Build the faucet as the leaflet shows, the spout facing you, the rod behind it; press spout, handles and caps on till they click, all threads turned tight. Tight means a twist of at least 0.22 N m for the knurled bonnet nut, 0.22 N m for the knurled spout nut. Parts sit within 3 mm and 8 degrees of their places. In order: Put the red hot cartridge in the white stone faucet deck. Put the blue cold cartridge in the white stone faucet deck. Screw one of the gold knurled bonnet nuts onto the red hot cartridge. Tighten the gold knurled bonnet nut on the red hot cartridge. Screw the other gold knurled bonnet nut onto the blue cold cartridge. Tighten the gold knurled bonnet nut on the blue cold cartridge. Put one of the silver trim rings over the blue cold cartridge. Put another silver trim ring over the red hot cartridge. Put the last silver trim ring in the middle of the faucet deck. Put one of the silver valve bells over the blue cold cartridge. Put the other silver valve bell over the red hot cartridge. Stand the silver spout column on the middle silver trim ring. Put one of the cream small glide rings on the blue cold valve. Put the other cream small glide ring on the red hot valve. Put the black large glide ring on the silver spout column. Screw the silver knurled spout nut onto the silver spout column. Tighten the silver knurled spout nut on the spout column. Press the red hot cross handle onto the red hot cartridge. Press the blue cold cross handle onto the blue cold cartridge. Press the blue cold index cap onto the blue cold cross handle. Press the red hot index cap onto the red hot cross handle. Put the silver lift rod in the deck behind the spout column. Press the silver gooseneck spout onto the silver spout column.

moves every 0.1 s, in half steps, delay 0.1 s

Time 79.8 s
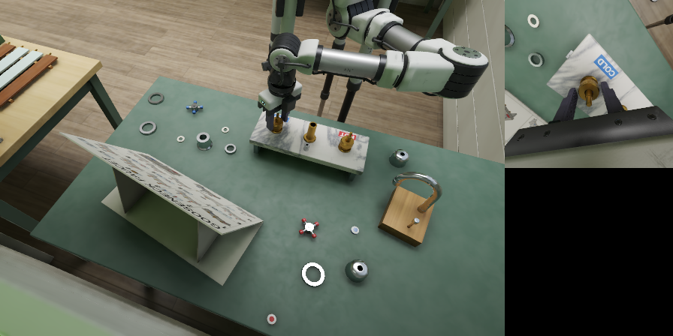C557 R518659390500600500574500568045e607601375

R500500500500394500500
R500498500500394500500
R500500500502394501500e503478507
R500500500502394501500
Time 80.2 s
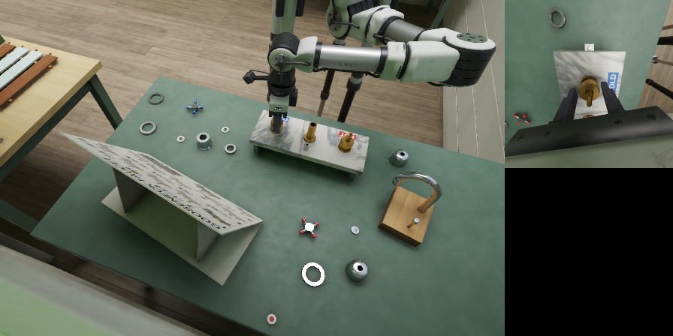C557 R518658390500600500503500600045e607594376

R500500500500394500500
R500498500500396500500
R500500500499396502500
R500500500499394502500e498482506
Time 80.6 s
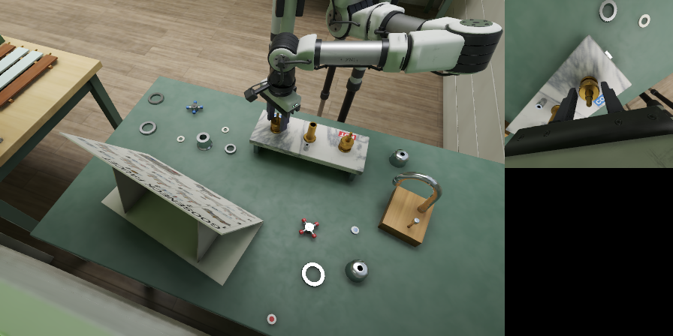C557 R518658390500600500431500572045e607588378

R500500500502394501500e502510497
R500500500502394501500
R500500500502394501500e498492503
R499500502500394500500e498510496
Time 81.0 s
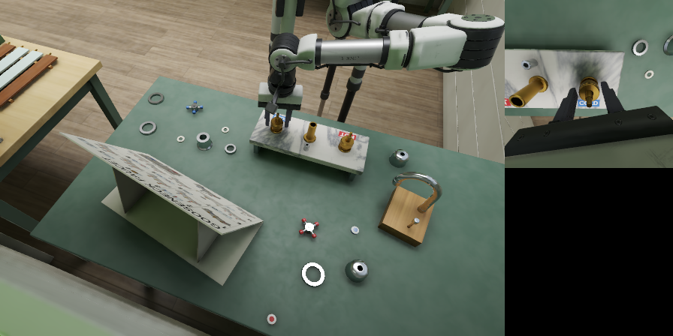C557 R518658390500600500400500501045e607586379

R500500500500400500460
R500500500500436500460
R500500500500472500460
hold
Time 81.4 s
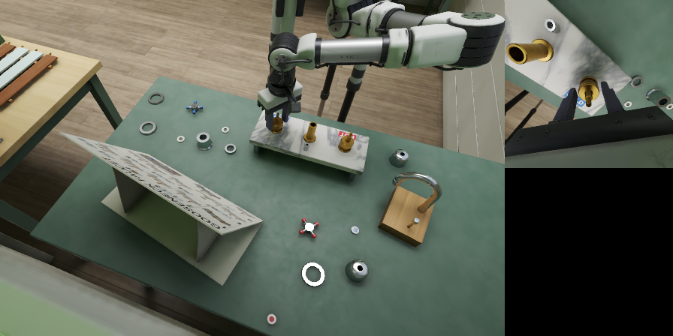C557 R518658390500600500416500445045e607585379

hold
R498500499500500500465
hold
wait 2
R500500500500546500500e505522493
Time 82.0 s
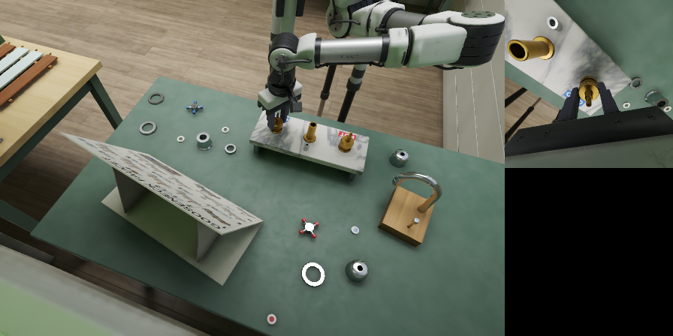C557 R518659390500600500417500443035e606584379

R500500500500590500500
R500500500500606500500
R500500500498606499500
R501500498498606499500
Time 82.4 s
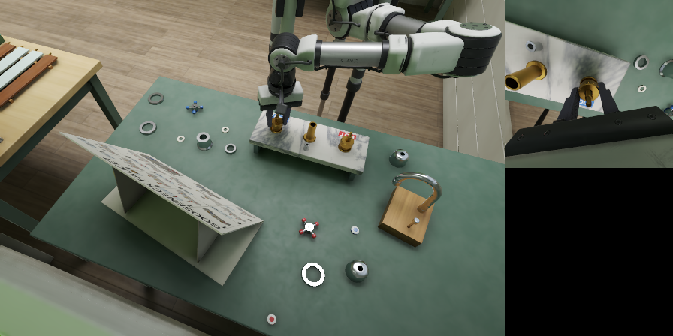C557 R518659390500600500400500493035e607590377

R501500498498606499500e501534491
R501500498498608499500
R501500498498608499500
R501500498498606499500
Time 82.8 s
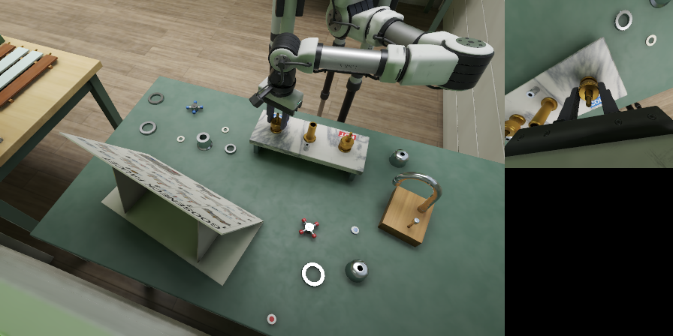C557 R518659390500600500426500567035e608597376

R501500498498606499500
R501500498498606499500
R501500498498606499500e496524495
R501500498497608500500
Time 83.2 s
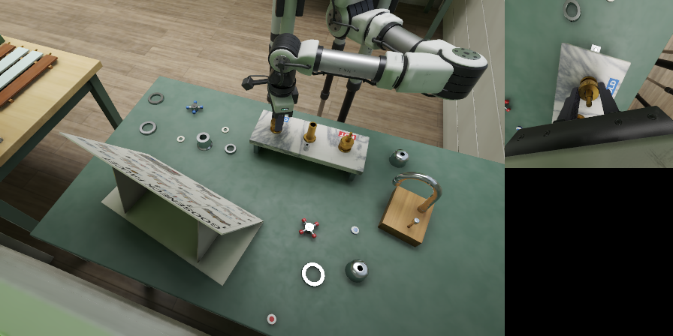C557 R518659390500600501496499600035e607602375

R501500498497608500500
R501500498497606500500
R501500498497606500500
R502500497497606500500e497526498
